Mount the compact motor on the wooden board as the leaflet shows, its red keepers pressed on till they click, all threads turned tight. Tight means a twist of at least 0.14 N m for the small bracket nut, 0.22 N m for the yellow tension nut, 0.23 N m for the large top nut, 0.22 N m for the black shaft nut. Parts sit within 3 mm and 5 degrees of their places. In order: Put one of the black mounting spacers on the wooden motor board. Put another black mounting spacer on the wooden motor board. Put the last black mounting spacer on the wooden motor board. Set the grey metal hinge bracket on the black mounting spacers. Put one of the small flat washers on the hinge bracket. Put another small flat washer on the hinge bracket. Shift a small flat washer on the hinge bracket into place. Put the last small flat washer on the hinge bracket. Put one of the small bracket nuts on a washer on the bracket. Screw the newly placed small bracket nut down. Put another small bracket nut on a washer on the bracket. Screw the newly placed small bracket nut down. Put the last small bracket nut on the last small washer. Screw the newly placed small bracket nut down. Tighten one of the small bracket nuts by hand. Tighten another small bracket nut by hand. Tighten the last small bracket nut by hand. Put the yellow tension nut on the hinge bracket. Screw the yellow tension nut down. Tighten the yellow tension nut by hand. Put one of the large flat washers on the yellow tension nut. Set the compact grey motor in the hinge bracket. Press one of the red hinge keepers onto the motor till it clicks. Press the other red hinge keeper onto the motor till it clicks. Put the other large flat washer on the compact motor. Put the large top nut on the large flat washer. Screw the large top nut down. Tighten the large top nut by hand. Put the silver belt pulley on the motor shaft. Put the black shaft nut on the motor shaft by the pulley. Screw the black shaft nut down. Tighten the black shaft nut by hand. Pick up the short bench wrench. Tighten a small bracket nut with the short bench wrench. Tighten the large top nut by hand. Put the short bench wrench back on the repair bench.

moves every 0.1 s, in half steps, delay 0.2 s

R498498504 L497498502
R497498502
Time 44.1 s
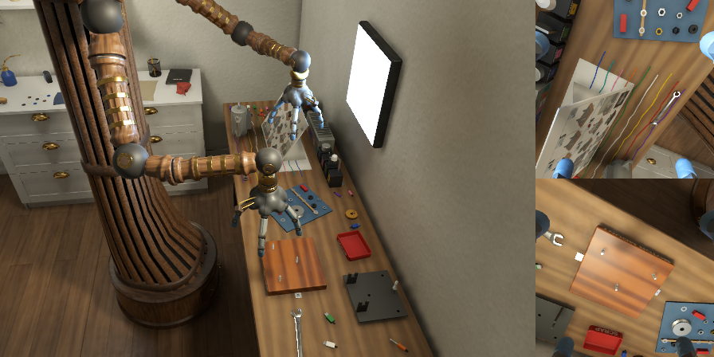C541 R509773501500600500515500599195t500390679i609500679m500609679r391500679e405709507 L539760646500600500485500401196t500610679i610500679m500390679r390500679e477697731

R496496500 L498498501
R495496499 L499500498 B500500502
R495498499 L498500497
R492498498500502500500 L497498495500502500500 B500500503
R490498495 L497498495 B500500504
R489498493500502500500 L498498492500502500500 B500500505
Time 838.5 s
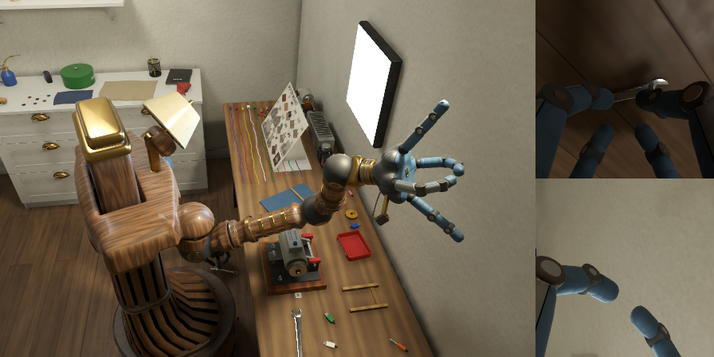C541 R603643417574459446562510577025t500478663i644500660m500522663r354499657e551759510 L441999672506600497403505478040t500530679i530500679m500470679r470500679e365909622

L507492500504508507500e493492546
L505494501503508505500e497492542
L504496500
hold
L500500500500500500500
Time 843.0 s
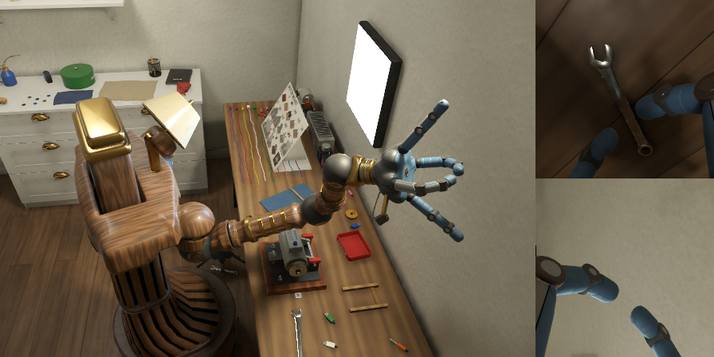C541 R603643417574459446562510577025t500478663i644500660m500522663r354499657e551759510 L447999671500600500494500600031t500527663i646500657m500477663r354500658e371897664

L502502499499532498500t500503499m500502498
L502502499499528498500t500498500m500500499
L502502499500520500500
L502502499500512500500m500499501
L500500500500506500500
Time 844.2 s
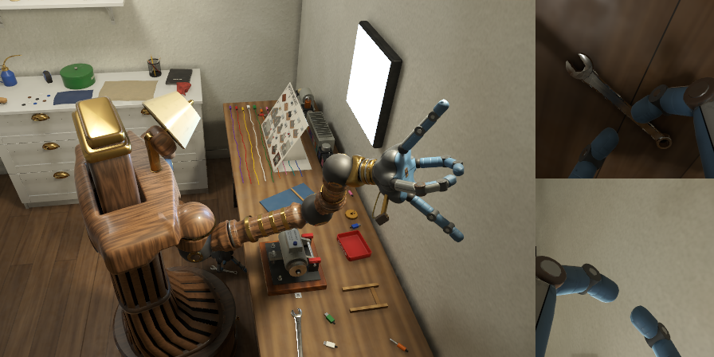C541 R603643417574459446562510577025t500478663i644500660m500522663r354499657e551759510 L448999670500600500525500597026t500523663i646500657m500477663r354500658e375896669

L501526497
L500522500
L500518500
L500510500
hold
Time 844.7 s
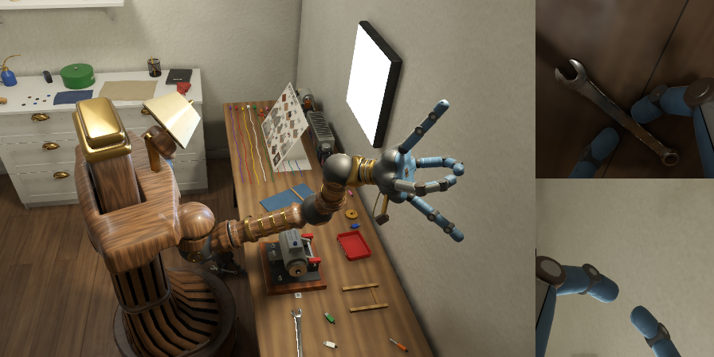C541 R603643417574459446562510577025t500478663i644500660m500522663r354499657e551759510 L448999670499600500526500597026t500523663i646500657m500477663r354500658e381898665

Lt500495500m500505500
hold
Lt500495500
Lt500495500m500505500
hold
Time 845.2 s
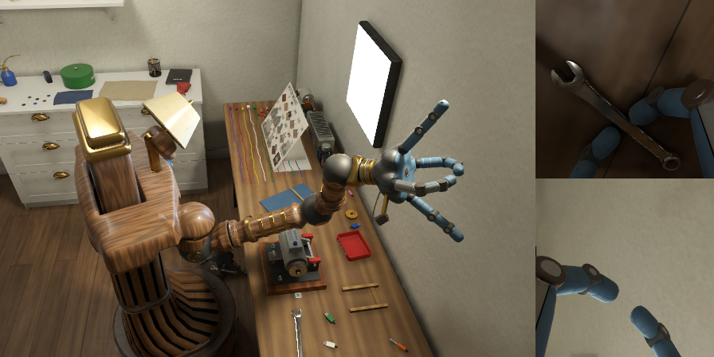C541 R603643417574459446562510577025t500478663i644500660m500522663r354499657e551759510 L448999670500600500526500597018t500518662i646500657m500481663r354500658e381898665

Lt500496500m500505500
Lt500496500m500505500
Lt500501500m499500500
Lt500498498i498500502m499504497r501500501
Li494500505r504500503
Lt500497498i493500506r505500504
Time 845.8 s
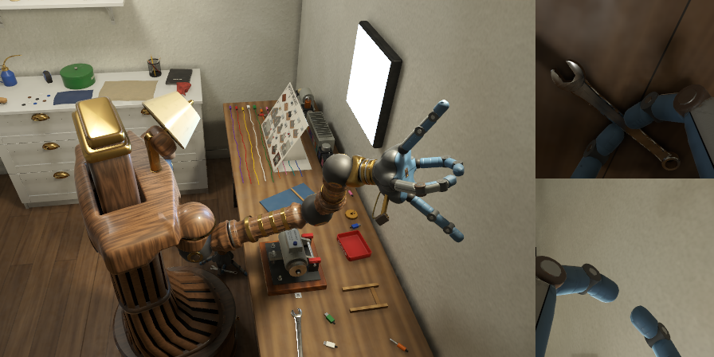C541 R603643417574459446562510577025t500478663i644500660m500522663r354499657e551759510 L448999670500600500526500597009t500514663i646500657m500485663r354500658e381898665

Li492500506m500504498r504500504
Li493500505r507500505
hold
hold
L498500501t500498499i496500503r505500504
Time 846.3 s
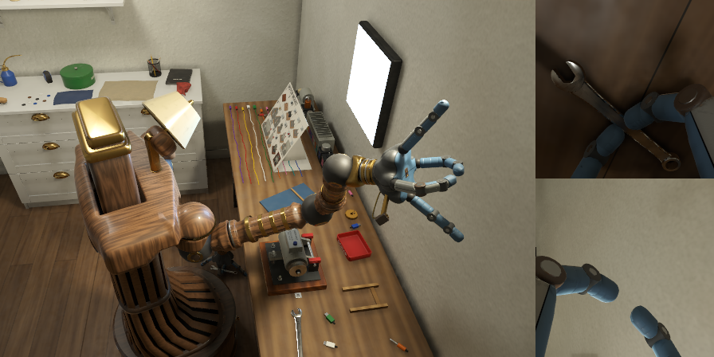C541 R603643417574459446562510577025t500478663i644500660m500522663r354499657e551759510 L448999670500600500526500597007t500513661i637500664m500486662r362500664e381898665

L498496501
L498492501
L498490501
L500486500
L500482500
L500482500e492490514
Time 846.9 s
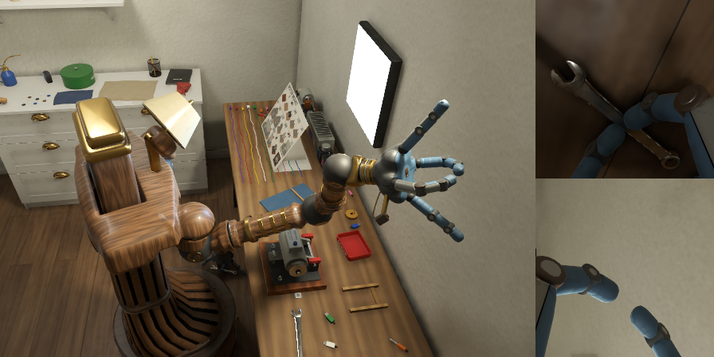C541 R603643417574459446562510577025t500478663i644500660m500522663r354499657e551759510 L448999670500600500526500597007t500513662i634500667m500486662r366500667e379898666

L500482500
L500480500
L500480500
L500482500
L500484500
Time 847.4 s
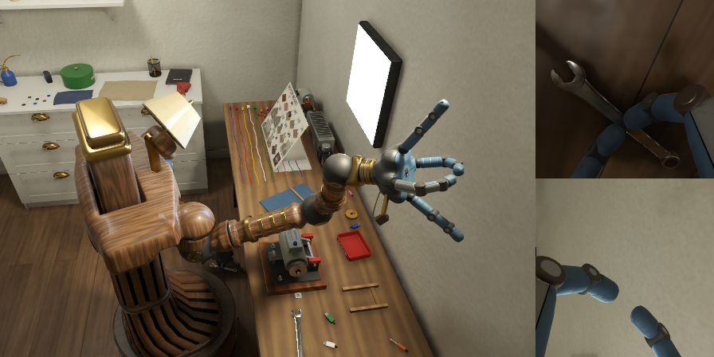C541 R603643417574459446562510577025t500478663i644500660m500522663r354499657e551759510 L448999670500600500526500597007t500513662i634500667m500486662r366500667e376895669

hold
hold
hold
hold
L497496499500504500500
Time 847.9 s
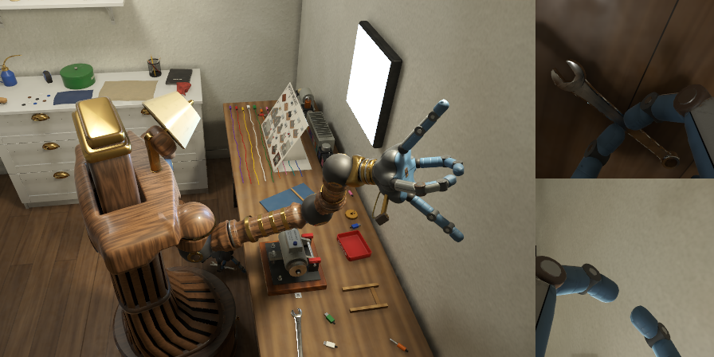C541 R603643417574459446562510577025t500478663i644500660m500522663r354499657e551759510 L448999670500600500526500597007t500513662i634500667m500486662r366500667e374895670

L494492501500508500500
L492488502499512498500
L491486501499514498500
L489484502500518500500
L488482503500522500500
L486480504500524500500
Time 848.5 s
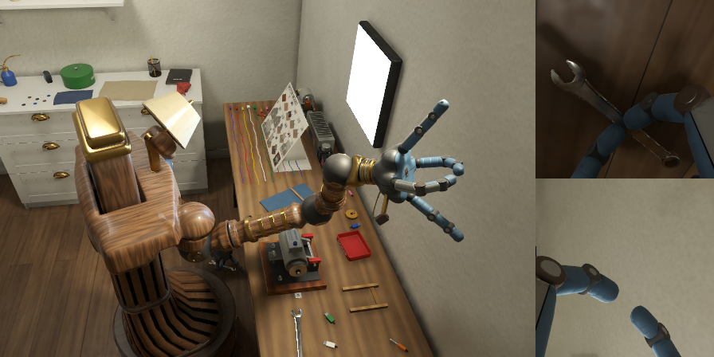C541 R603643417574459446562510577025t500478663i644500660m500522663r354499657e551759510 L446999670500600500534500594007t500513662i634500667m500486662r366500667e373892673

L486478504500526500500
L486478504498526501500e489482521
L485478502498526501500e480488510
L483478503500526500500e482484513
L484478505500524500500
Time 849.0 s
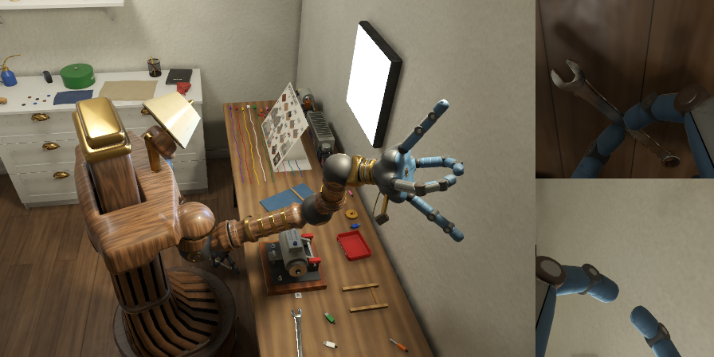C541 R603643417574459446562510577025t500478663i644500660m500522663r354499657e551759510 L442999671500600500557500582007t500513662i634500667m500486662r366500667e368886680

L486478504500524500500
L485478502500526500500e487482517
L485478502500526500500m501504498r501500500e480488505
L485478502498526501500e482486509
L484478505498526501500e482486509
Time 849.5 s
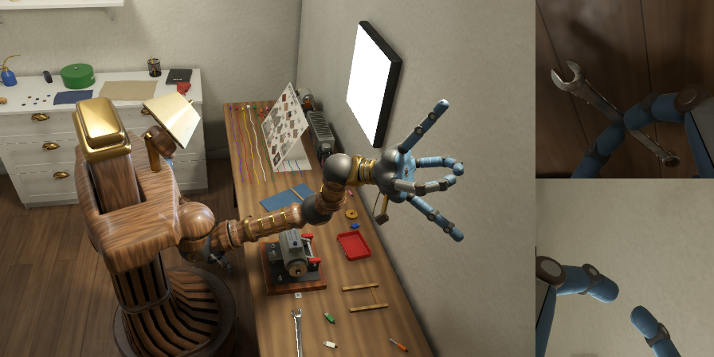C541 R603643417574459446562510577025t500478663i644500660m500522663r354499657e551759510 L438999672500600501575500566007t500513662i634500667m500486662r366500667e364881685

L484478505500526500500e479488504
L485478502500524500500e484484508
L487478501500524500500e484486508
L486478504500526500500e479488504
L484478505500526500500e486484511
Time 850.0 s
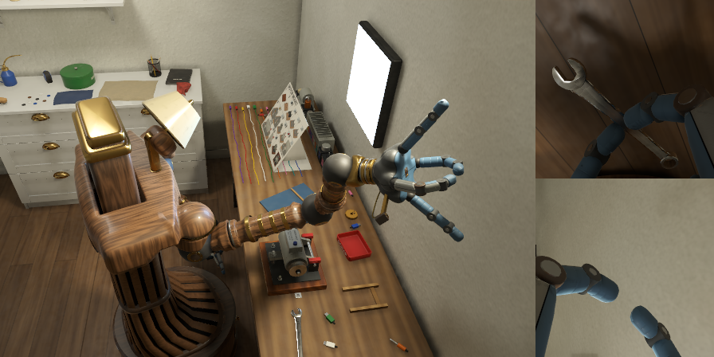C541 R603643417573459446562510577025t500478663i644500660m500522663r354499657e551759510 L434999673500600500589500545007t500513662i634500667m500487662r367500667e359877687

L485480502500524500500e495478519
L488482503500520500500e490484511
L489484502498518501500e486494499
L490486503498516501500e487496498
L494490501500512500500e493494504
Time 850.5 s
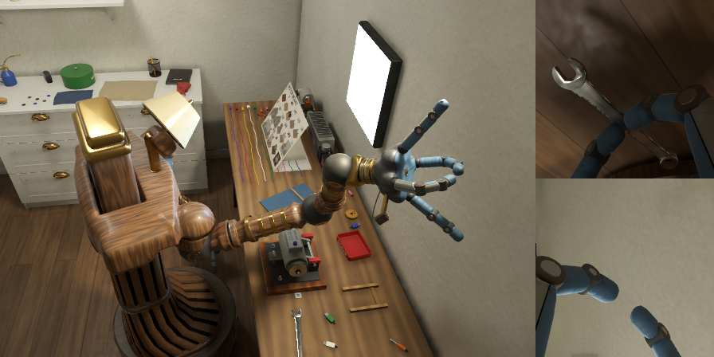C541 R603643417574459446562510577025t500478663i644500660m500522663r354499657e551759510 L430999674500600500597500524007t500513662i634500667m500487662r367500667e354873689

L496492500500506500500e500492507
L497496499500504500500
hold
hold
hold
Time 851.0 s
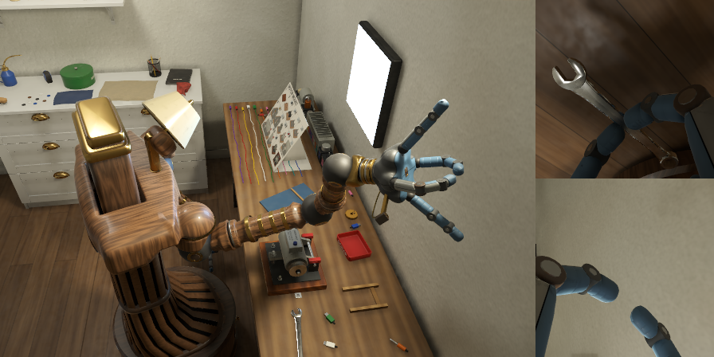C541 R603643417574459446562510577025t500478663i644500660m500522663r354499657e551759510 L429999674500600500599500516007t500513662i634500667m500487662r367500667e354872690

L500498500
R497492499 L500492500
R497486499e501488502 L500486500e500488500
R496478498e502482503 L500480500e502478499
R496474498e502476503 L500474500e502472499
R496470498e501472502 L499468498e502468499
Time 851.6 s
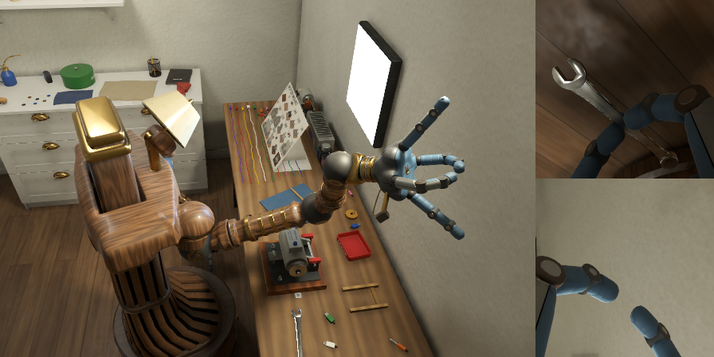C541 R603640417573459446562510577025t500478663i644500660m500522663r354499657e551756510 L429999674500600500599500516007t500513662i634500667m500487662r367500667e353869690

R497462499e501466502 L500462500t500497499m500504497e500462500
R497456499e500460500 L500456500e500458500
R496450498e499454498 L500450500e499454503
R496444498e496450498 L500446500e498452504
R497452499e498456501 L500452500t500496497m500505496e499456503
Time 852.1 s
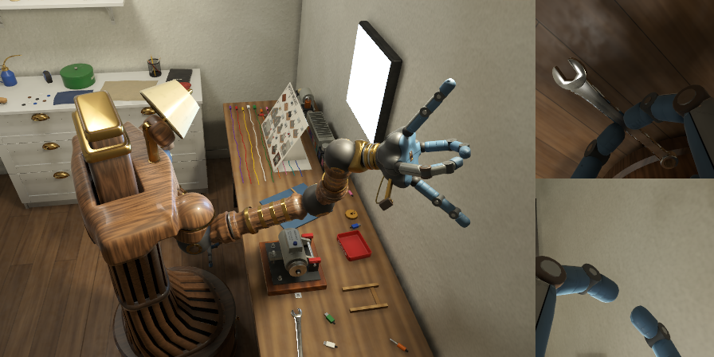C541 R603629417574459446562510577025t500478663i644500660m500522663r354499657e550745510 L429998674500600500599500516007t500513663i634500667m500487662r367500667e353858690

R497458499e501462502 L500456500i498500501m500506496r501500501e500458500
R499460498e501464502 L500458500i496500503m500507495r503500502e502458499
R498456497e501460502 L499456498t500495496i495500503r505500503e501456502
R497456499e501460502 L499456498t500494496i495500503m500508494r506500504e501458502
R496458500e501462502 L500458500i494500503m500509493r506500504e500460500
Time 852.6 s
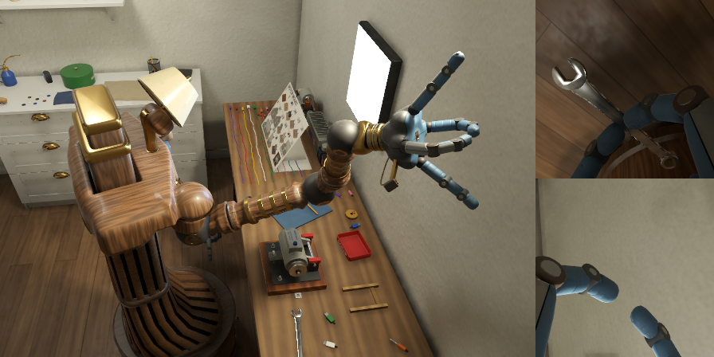C541 R603617417574459446562510577025t500478663i644500660m500522663r354499657e550733510 L429986674500600500599500516006t500512663i630500669m500487662r370500669e353846690

R496460498e501462502 L498460501e500460500
R496460498e501462502 L498460501t500494495i495500503m500510493r505500502e503460501
R497460499e502464503 L500460500t500493494i496500503r504500502e503460501
R497458499e501462502 L500458500i495500503m500511492r505500502e503460501
R497458499e501462502 L500458500t500492494i495500502m500512492r504500502e501460502
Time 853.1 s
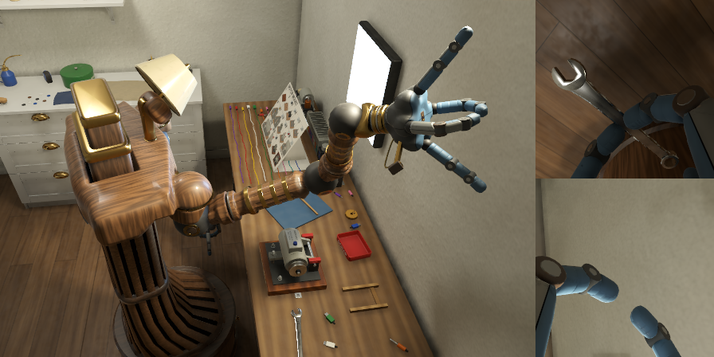C541 R603606417574459446562510577025t500478663i644500660m500522663r354499657e550724510 L429976674500600500599500516006t500512663i624500673m500487662r377500673e353837690

R496460498e501462502 L500458500i496500502r504500502e501460502
R496460498e501464502 L499460498i497500501r503500502e502460499
R496456498e501460502 L499456498e500458500
R496458498e501460502 L500458500e501458502
R497460499e501462502 L500460500e503460501
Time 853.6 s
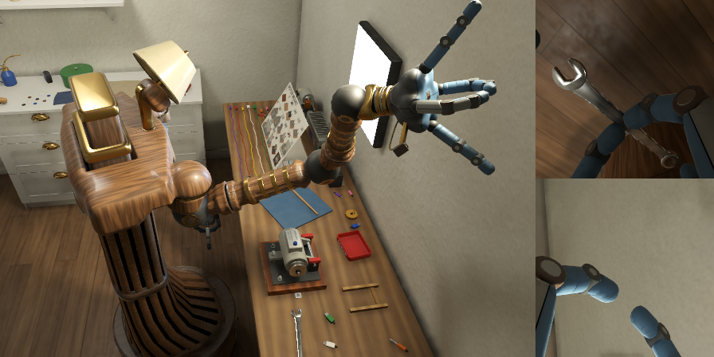C541 R603594417573459446562510577025t500478663i644500660m500522663r354499657e550711510 L429963674500600500599500516006t500512663i617500676m500487663r383500676e353824690

R497460499e501464502 L500460500i499500501r502500500e503460501
R497460499e501464502 L500460500e502460499
R496456498e501460502 L498456501e500458500
R496456498e501460502 L499456498e501458502
R496456498e500460500 L499456498e501458502
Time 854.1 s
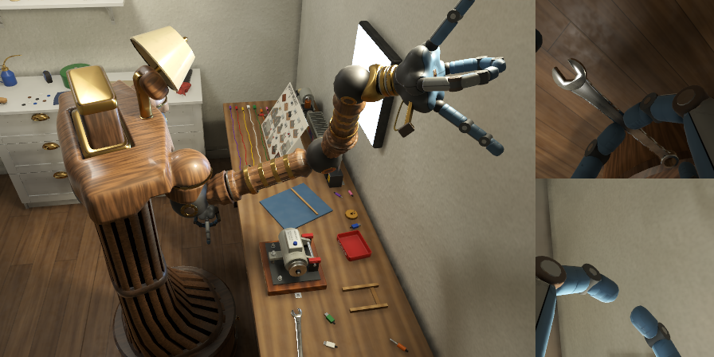C541 R603584417574459446562510577025t500478663i644500660m500522663r354499657e550702510 L429954674500600500599500516006t500512663i616500677m500487663r385500677e353815690

R496460498e501462502 L499460498e503460501
R496458498e501462502 L498458501e503458501
R497458499e501460502 L500456500e501458502
R497460499e501462502 L500458500e502460499
R496458498e501460502 L500458500e502460499
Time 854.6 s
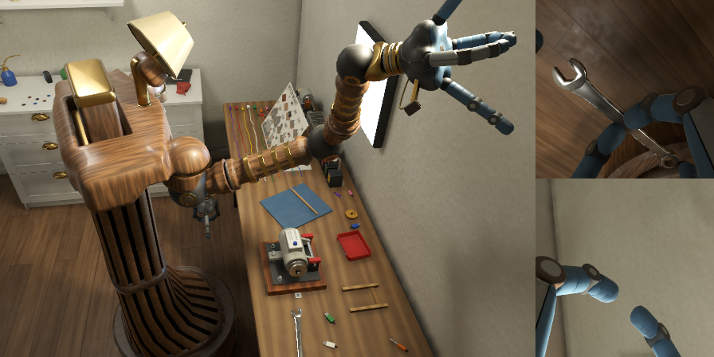C541 R603571417574459446562510577025t500478663i644500660m500522663r354499657e550688510 L429941674500600500599500516006t500512663i616500677m500487663r385500677e353801690

R496456498e501460502 L500458500e503458501
R496456498e501460502 L499456498e501458502
R497460499e501462502 L497460499e503460501
R497458499e501462502 L497458499e501458502
R497458499e501462502 L500458500e503460501
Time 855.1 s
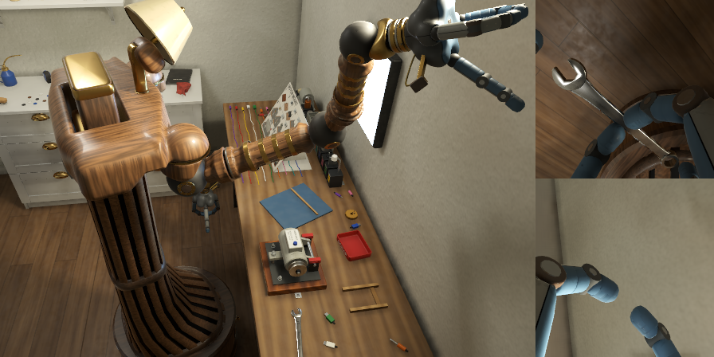C541 R603560417574459446562510577025t500478663i644500660m500522663r354499657e550677510 L429930674500600500599500516006t500512663i616500677m500487663r385500677e353790690

R496458498e501462502 L500458500e503460501
R496460498e501462502 L499460498e503460501
R496460498e501462502 L499458498e503460501
R496462498e502464503 L500462500e503462501
R496466498e503468505 L500468500e506464499
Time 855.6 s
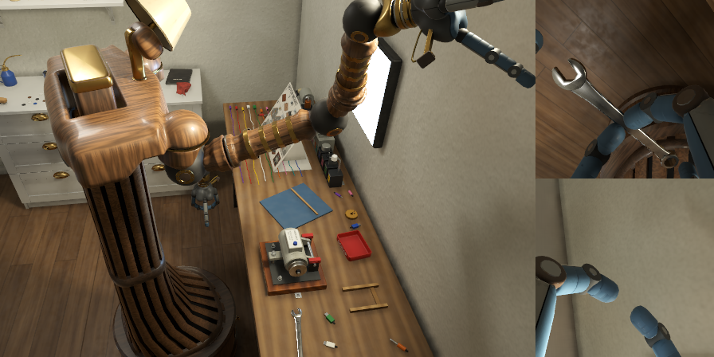C541 R603549417574459446562510577025t500478663i644500660m500522663r354499657e550666510 L429918674500600500599500516006t500512663i616500677m500487663r385500677e353779690

R497474499e503476505 L499474498e505470497
R497482499e502484503 L499480498e503480498
R496488498e501490502 L498486501e503488501
L498492501e501494502
R495494499 Le501500502
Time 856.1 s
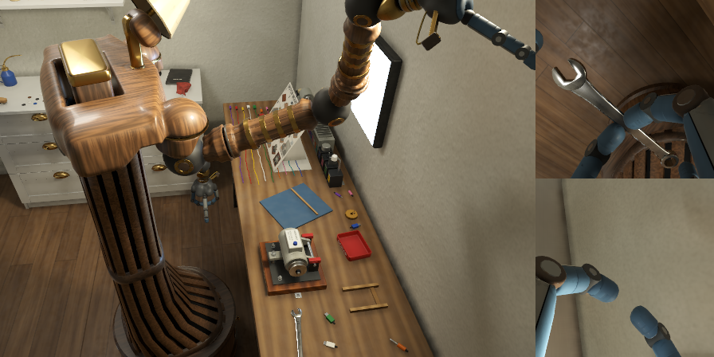C541 R604543417574459446562510577025t500478663i644500660m500522663r354499657e551660510 L429913674500600500599500516006t500512663i616500677m500487663r385500677e353772690

R495496499
hold
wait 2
R496492498e501494502 L499492498e503492501
R496478498e501482502 L499478498e503480501
R496464498e501468502 L500464500e501466502
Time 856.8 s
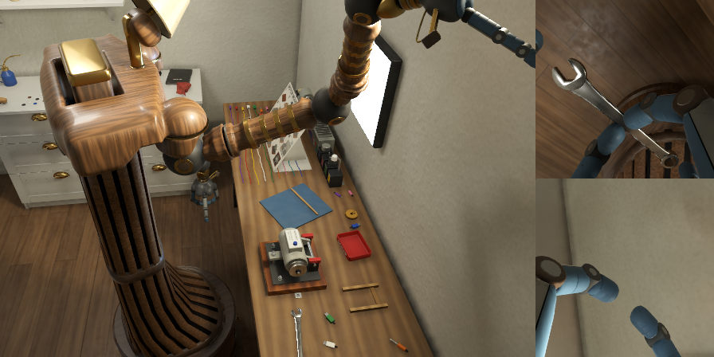C541 R603543417574459446562510577025t500478663i644500660m500522663r354499657e551658510 L429912674500600500599500516006t500512663i616500677m500487663r385500677e353771690

R496452498e500458500 L498452501t500491492m500511492e499458503
R496446498e499452498 L497446499e498454504
R495452499e500458500 L499452498e501456502
R497458499e501460502 L500456500t500493495i501500499m500508495r498500500e503458501
R499460498e502462503 L500458500t500496496i506500497m500504497r494500498e503460501
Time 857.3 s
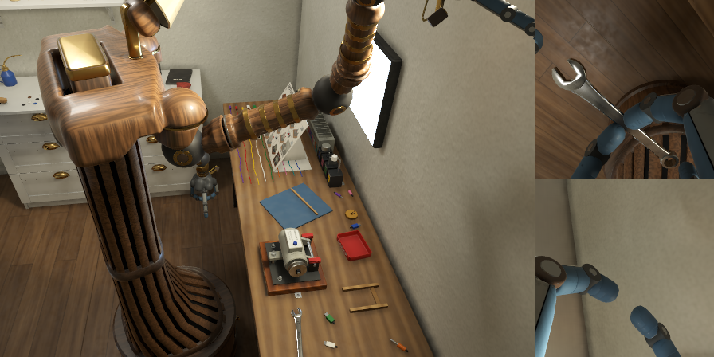C541 R603533417573459446563510577025t500478663i644500660m500522663r354499657e550649510 L429902674500600500599500516006t500512663i616500677m500487663r385500677e353762690

R499458498e501462502 L500458500i511500495r489500495e503460501
R496458498e501462502 L499458498i512500494r489500494e503460501
R495458499e501462502 L499458498t500496497i509500495m500505497r490500495e503458501
R495458499e502462503 L497458499m500507496r495500497e503458501
R496464498e503466505 L497466499t500496497i501500499m500508495r499500499e506462499
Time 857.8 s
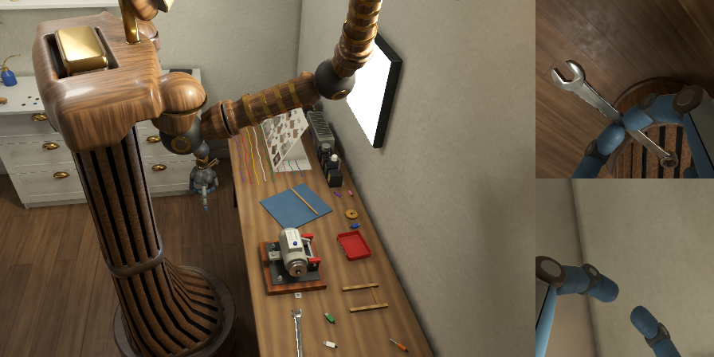C541 R603520417574459446562510577025t500478663i644500660m500522663r354499657e550635510 L429889674500600500599500516006t500511662i627500672m500486663r373500672e353749690

R496478498e504480507 L500478500t500495497i498500501m500509494e508474498
Li497500502m500510493r503500502e506490499
Lt500494496i496500502m500510492r505500503
Li495500502m500511491r506500503
Lt500494495i495500502m500512490r505500503
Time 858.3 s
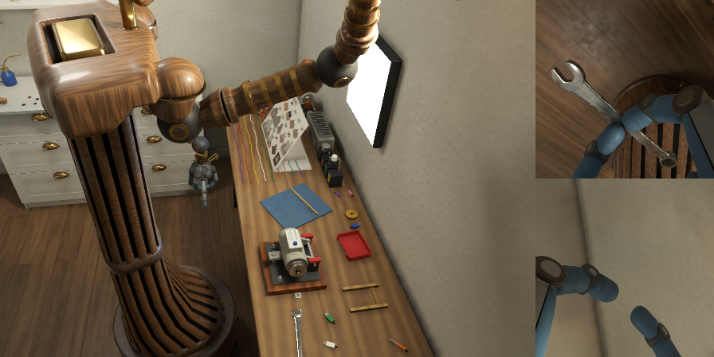C541 R603514417574459446562510577025t500478663i644500660m500522663r354499657e551630510 L429884674500600500599500516006t500511662i627500671m500486664r372500671e354743690

Lt500493495i495500503m500513490r505500503
L497492499i495500503r506500503
L499480498
L503466498i496500502r504500502
L505452497e478488499
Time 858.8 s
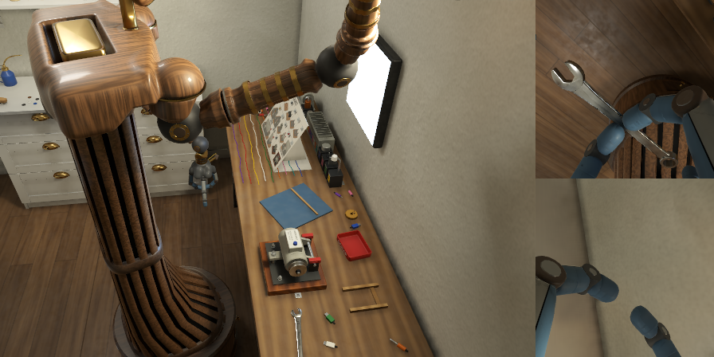C541 R603514417574459446562510577025t500478663i644500660m500522663r354499657e551630510 L429882674499600500599500516006t500511662i619500675m500486664r381500676e353742690

L503442498e465494489
L503436498m501514489r501500500
L505432497e474484499
L507432496e467494485
L505432497e467502476
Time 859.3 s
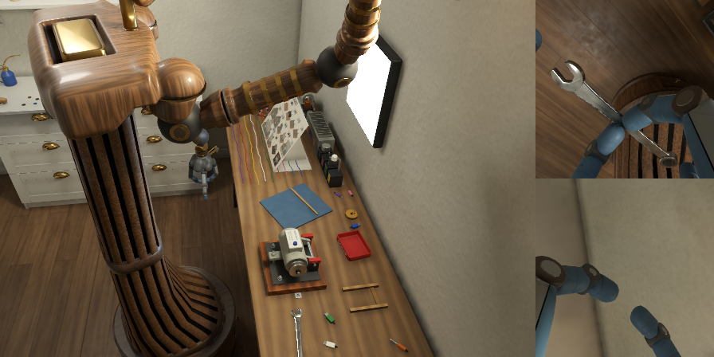C541 R603514417573459446563510577025t500478663i644500660m500522663r354499657e551630510 L430868674500600500599500516006t500511662i617500677m500486664r384500677e345738689

L505432497500498500500e465506470
L506434499e474500481
L506434499500500500500e480504482
L506434499e481510476
L507434496e487504487
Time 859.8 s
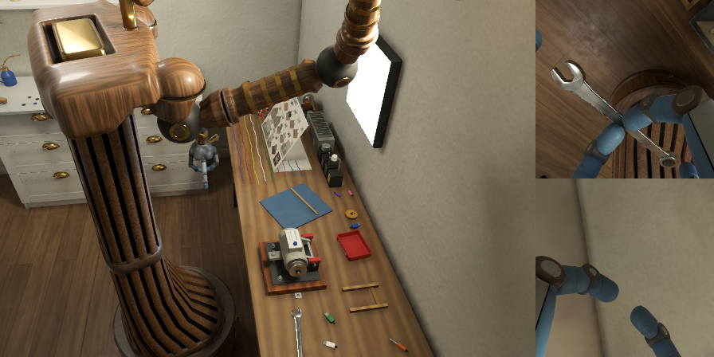C541 R603514417574459446562510577025t500478663i644500660m500522663r354499657e551630510 L432851673500600500599500517006t500511662i617500677m500486664r384500677e337738684

L514434496
L525440494t500494496i499500500m500515488
L537450492500500500500
L550466490
L561480489
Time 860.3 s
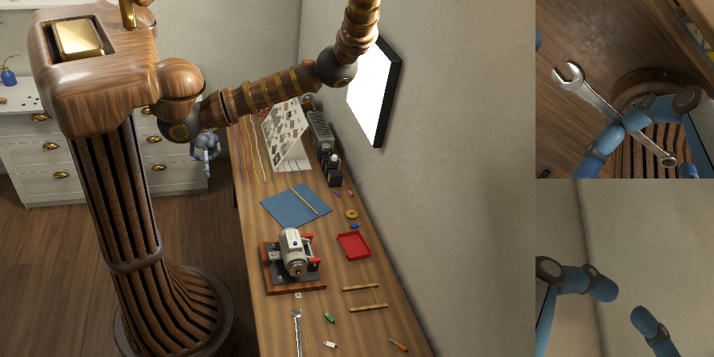C541 R603514417573459446562510577025t500478663i644500660m500522663r354499657e551630510 L437832672500600500599500516006t500511662i616500677m500486664r384500677e336739683

L563492488
L563500488
L564502489
L565500488
L565500488
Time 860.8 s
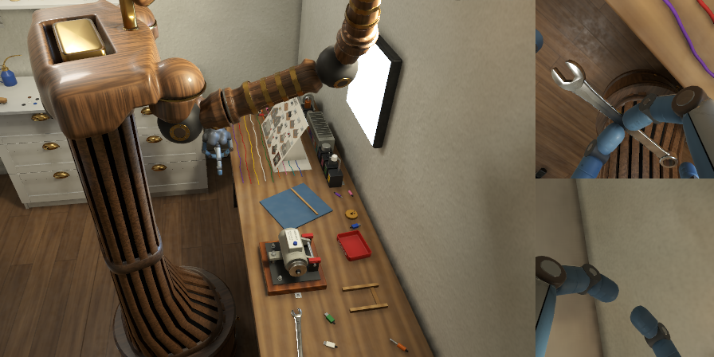C541 R604514417574459446562510577025t500478663i644500660m500522663r354499657e551630510 L454829669500600500599500517006t500511662i615500677m500486664r384500677e353747685

L565502488
L563502488
L559502490
L553502491
L542504493
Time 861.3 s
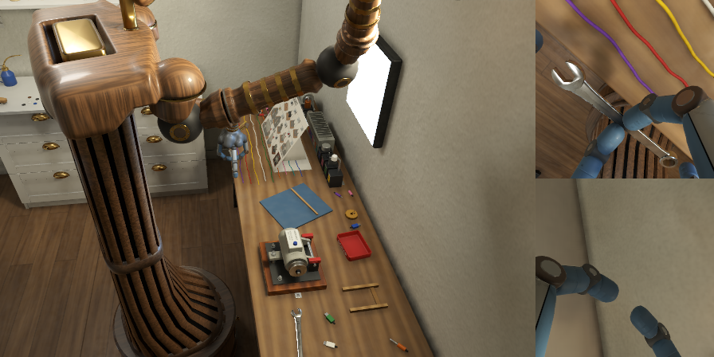C541 R603514417574459446562510577025t500478663i644500660m500522663r354499657e551630510 L472830666500600500599500517006t500511662i615500677m500486664r384500677e371754685

L529512494
L517520497m501515487
L506526499
L499528498
L497526499
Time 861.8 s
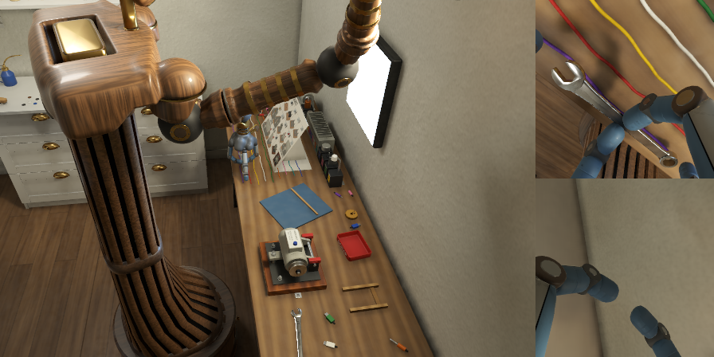C541 R604514417574459446562510577025t500478663i644500660m500522663r354499657e551630510 L481833665500600500599500517006t500511662i615500677m500486664r384500677e379757684

L498520501
Lt500495497
L497502499
Lt500496498i501500500m501513489
R496498500 Lt500498498i505500498m500509492r496500498
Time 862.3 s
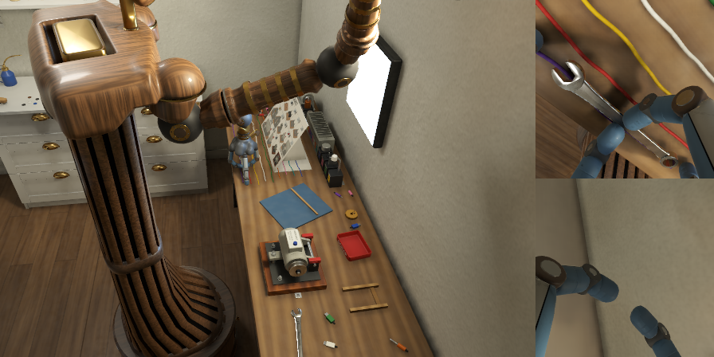C541 R603514417574459446562510577025t500478663i644500660m500522663r354499657e551630510 L482839665500600500599500516006t500512663i615500677m500486664r384500677e379758683

Lt500496496i508500496m499507495r492500496
Lt500494495i508500496m499503499r492500496
L498496501t500493494
Lt500492493i502500499
Lt500491493i499500500r500500501
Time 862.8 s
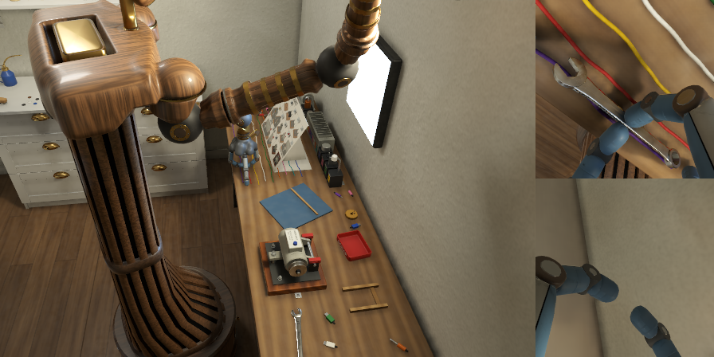C541 R603514417574459446562510577025t500478663i644500660m500522663r354499657e551630510 L482839665500600500599500516002t500513665i624500673m501492658r377500673e379758683

Lt500490492i497500501m499503500r502500501
Lt500490491i496500502r504500502
hold
L497502499i497500502r503500502
L497506499m499502501
